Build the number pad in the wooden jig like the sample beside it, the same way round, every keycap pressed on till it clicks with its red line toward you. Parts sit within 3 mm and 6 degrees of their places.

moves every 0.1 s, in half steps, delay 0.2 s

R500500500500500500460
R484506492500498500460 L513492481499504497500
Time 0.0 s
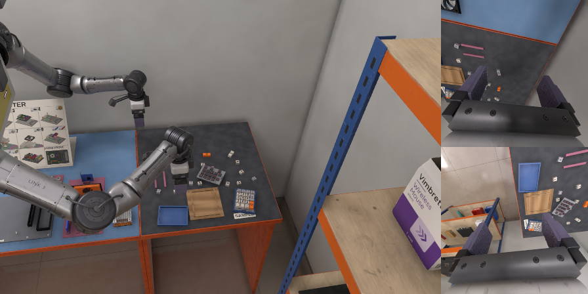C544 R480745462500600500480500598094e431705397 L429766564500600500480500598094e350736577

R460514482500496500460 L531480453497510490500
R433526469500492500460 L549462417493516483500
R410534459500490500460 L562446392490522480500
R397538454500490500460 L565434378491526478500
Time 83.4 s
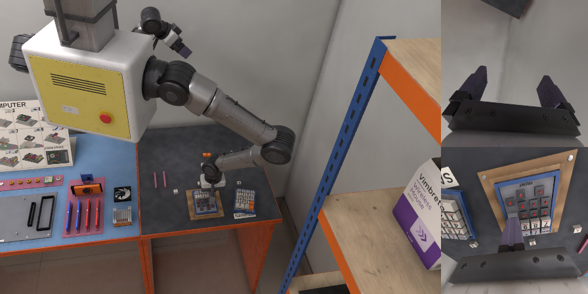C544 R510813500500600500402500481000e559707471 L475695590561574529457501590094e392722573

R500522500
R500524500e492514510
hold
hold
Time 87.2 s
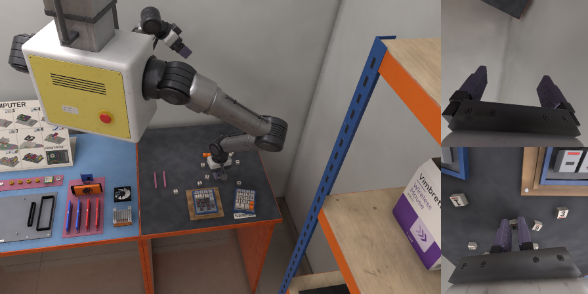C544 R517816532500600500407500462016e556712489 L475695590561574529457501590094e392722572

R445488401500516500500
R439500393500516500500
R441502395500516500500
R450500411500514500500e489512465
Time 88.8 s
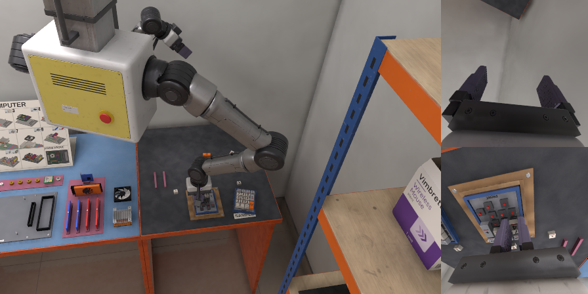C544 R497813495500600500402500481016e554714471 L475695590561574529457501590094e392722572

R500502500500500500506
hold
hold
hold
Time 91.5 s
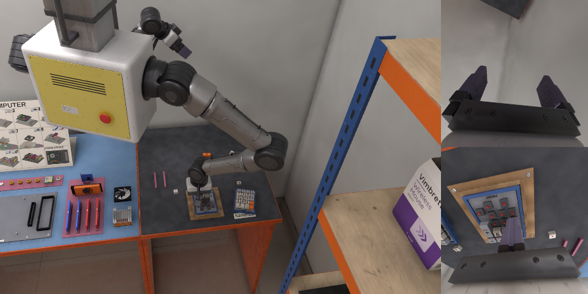C544 R498811497500600500402500481000e555713471 L475695590561574529457501590094e392722573

R561498588500502500500
R565498596500502500500e514482545
R566498598e511484548
R568500597500502500500
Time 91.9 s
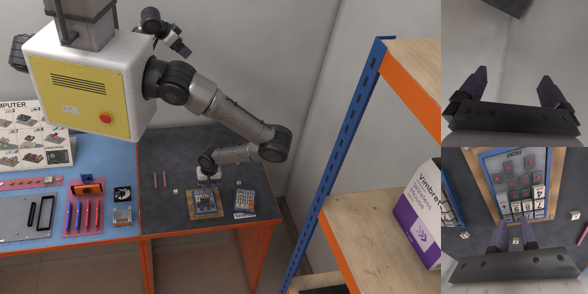C544 R508811511500600500402500482025e558710476 L475695590561574529457501590094e392722573

R566500597
R565500596500502500500
R565500596501502498500
R567502595501504498500
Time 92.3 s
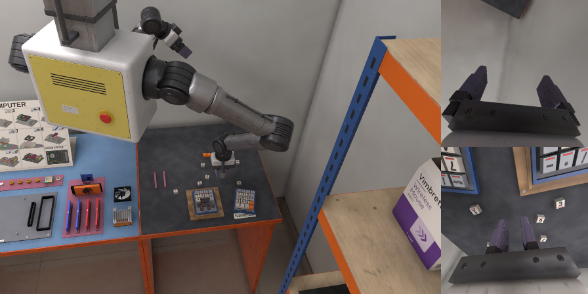C544 R523810534500600500401500484025e559708487 L475695590561574529457501590094e392722572

R566506592
R555516580
R541526560
R524526536
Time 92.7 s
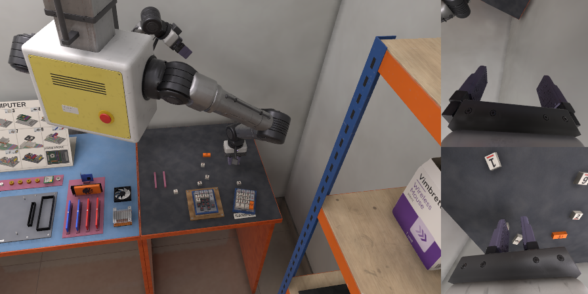C544 R536812553500600500401500485025e556710497 L475695590561574529457501590094e392722572

R513518517500502500500
R506508506
hold
hold
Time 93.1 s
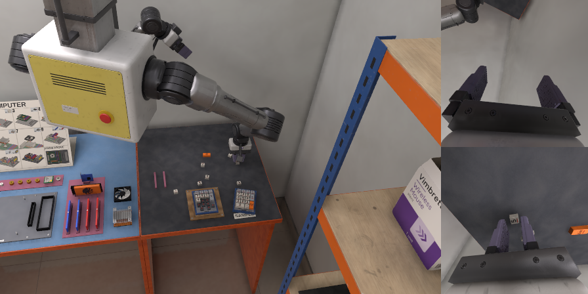C544 R540816558500600500401500486025e554713501 L475695590561574529457501590094e392722572

R498514499500498500500
R498526499500496500500
R496526499e490510511
R499514497500498500487
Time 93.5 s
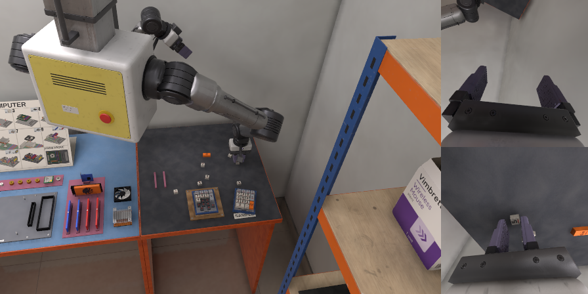C544 R540818558500600500401500485025e553713501 L475695590561574529457501590094e392722572

hold
hold
hold
hold
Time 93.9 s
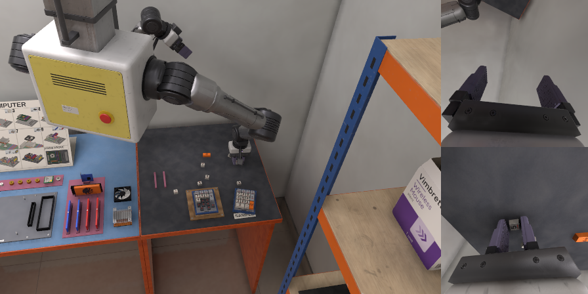C544 R540820558500600500401500484025e552715503 L475695590561574529457501590094e392722573

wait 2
R500496500500500500495
R500490500
R502478501
R499468497500498500500
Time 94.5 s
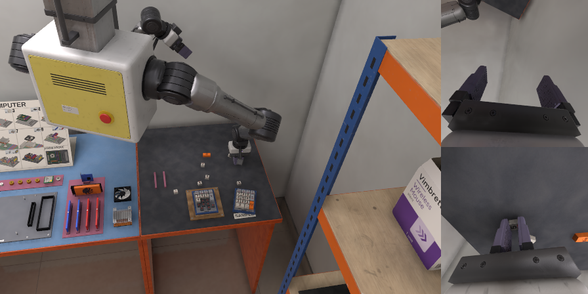C544 R540820558500600500401500484016e552714503 L475695590561574529457501590094e392722573

R486456478500484500500
R470452452500466500500
R456468426500448500500
R445488412500436500500
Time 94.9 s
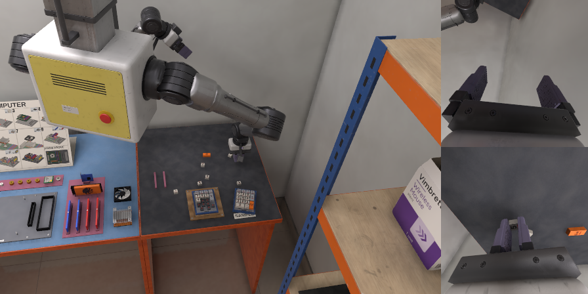C544 R539813557500600500402500480016e555710500 L475695590561574529457501590094e392722573

R439500405500430500500
R439502405500428500500
R442502404499428502500
R442500404499430502500
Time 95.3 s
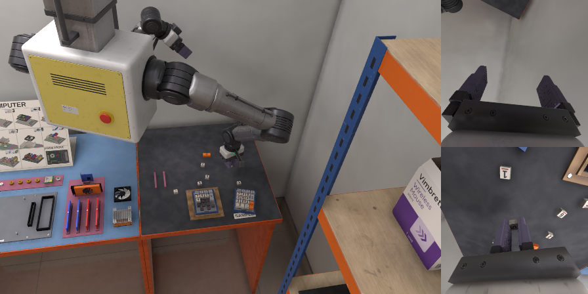C544 R528809540501600500419501441016e560705491 L475695590561574529457501590094e392722573

R442500404500430500500e502496482
R441500406498430499500
R440500408500430500500
R442502409500432500500
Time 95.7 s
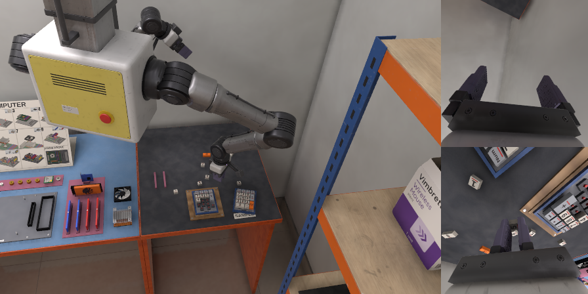C544 R516809520500600501459500409016e561704485 L475695590561574529457501590094e392722573

R451502420500442500500
R463500441500456500500
R478504465500472500500
R490508480498486499500
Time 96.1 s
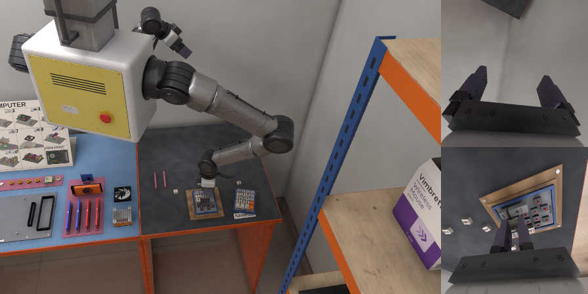C544 R505809501500600501505501400016e560706482 L475695590561574529457501590094e392722572

R496506492
R498502499500498500500
hold
R500500500
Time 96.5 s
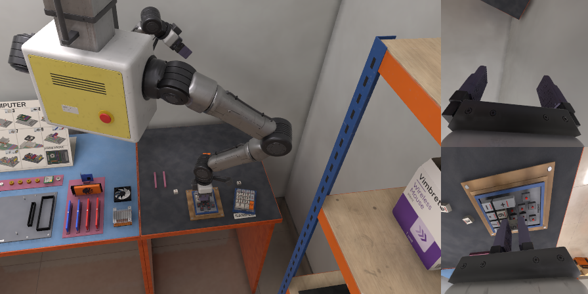C544 R501810496500600500519500402016e559708482 L475695590561574529457501590094e392722572

hold
R500508500
R500518500
R500518500
R501512503
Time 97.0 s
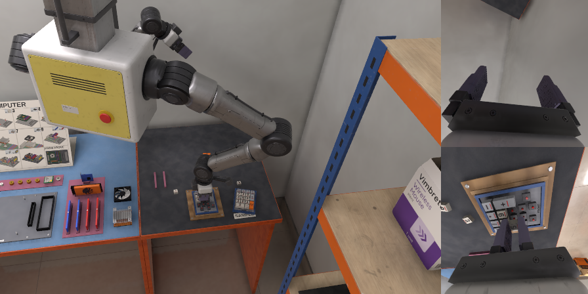C544 R501811496500600500519500402016e559708482 L475695590561574529457501590094e392722572

R502506501
R500504500500500500510
R500502500500500500506
R500500500
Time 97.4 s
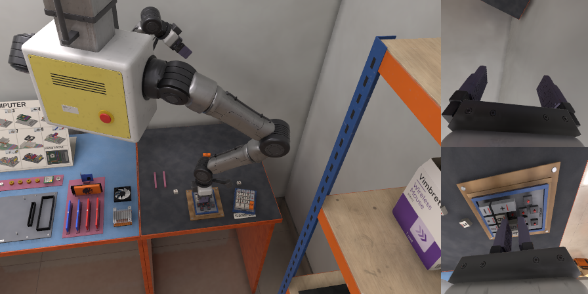C544 R502814496500600500519500402016e558710482 L475695590561574529457501590094e392722572

hold
hold
hold
hold
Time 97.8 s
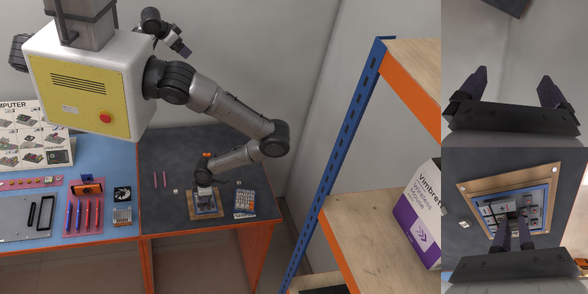C544 R501814496500600500519500402022e558710482 L475695590561574529457501590094e392722572

R500494500
R500490500500500500479
R500492500
hold
hold
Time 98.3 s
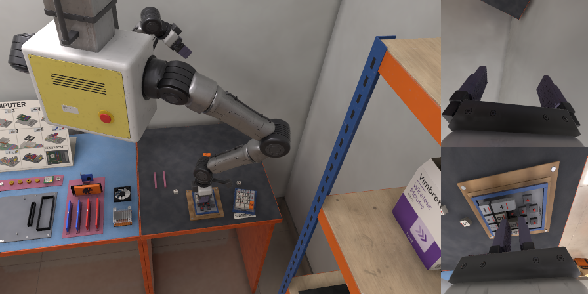C544 R501813496500600500519500402013e558710482 L475695590561574529457501590094e392722572

hold
R500508500
R500516500
R500520500
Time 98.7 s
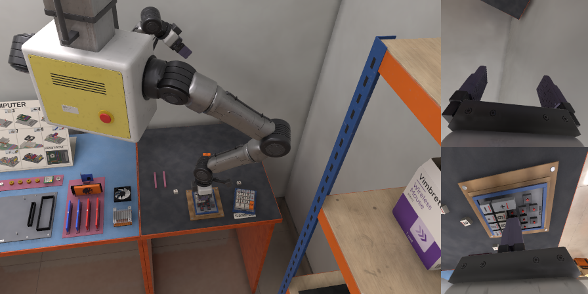C544 R501813496500600500519500402000e558709482 L475695590561574529457501590094e392722572

R500522500
R500522500
hold
hold
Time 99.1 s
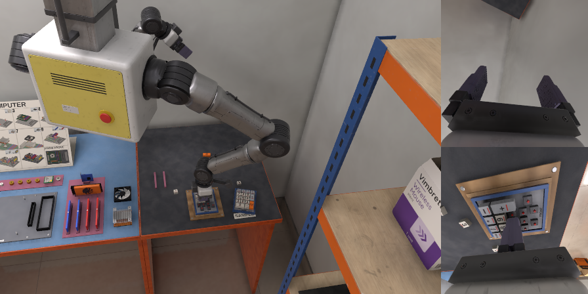C544 R501814496500600500519500402000e558710482 L475695590561574529457501590094e392722572

hold
R500502500
R501482504501502498525
R504476527500508500500
R507482553500514500500
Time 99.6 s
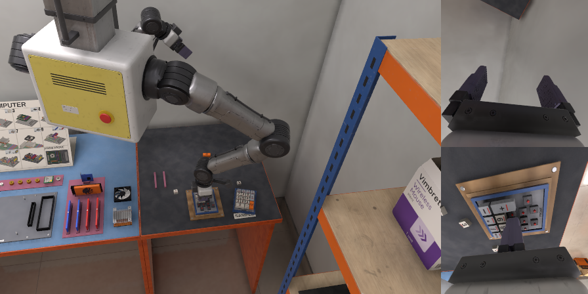C544 R501814496500600500519500402000e558710482 L475695590561574529457501590094e392722572

R508494583500520500500e499498540
R508498600500524500500
R512502608500526500500
R511508605500526500500
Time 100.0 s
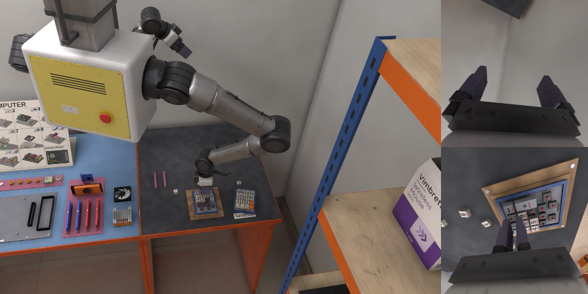C544 R503811509500600500508500400015e559709485 L475695590561574529457501590094e392722573

R508518587500522500500
R507524568500516500500
R505524542500510500500
R503516522500506500500
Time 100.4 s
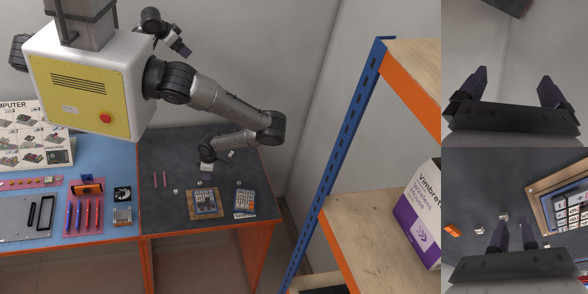C544 R505814530500600500490500401025e555712497 L475695590561574529457501590094e392722572

R500508506
hold
R500500500
hold
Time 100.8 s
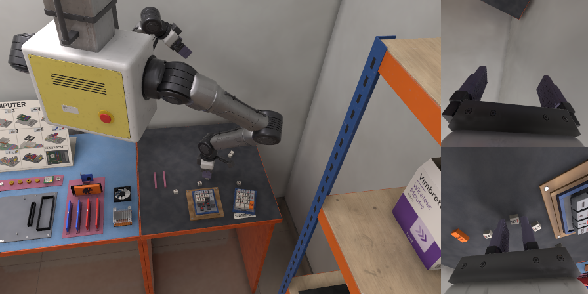C544 R505816533500600500487500401025e554713499 L475695590561574529457501590094e392722572

R500502500
R500514500
R498526499500498500500
R498524499
R500514500
hold
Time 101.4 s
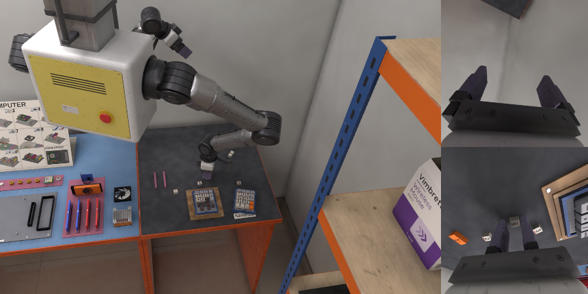C544 R505818533500600500488500401025e552715499 L475695590561574529457501590094e392722572

hold
R498500499500500500487
hold
hold
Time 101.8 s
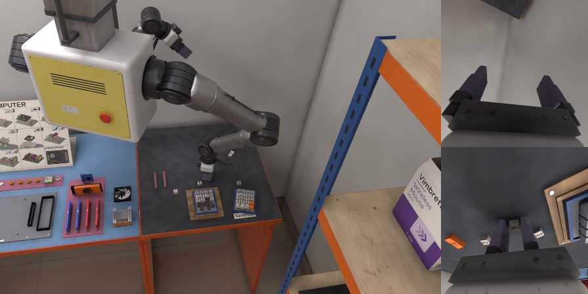C544 R505820533500600500488500401025e552716499 L475695590561574529457501590094e392722572

hold
hold
hold
hold
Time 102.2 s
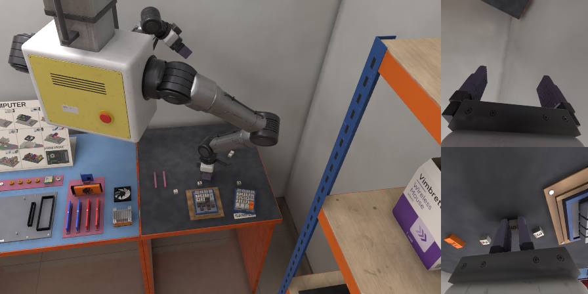C544 R505820533500600500488500401016e552716499 L475695590561574529457501590094e392722572

R500496500500500500495
R500490500
R502478501
R501468496500498500500
R502456475500494500500
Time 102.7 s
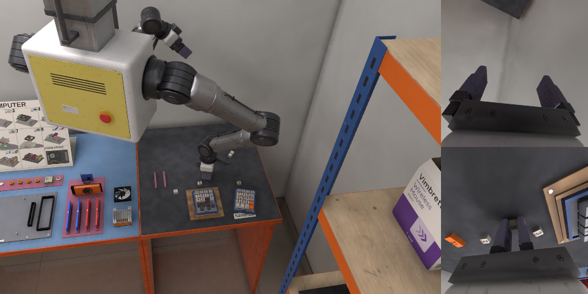C544 R505819533500600500488500401016e552715499 L475695590561574529457501590094e392722572

R500452449500488500500
R502466418500480500500
R504488402500476500500e521476456
R503500393500474500500
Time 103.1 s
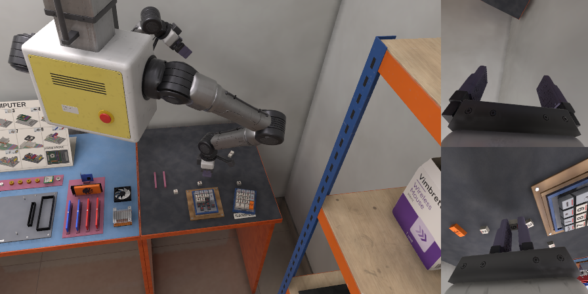C544 R505811528500600500493500400016e557710495 L475695590561574529457501590094e392722572

R502500399500476500500
R502500412498478499500
R502502433500484500500
R501504460500490500500
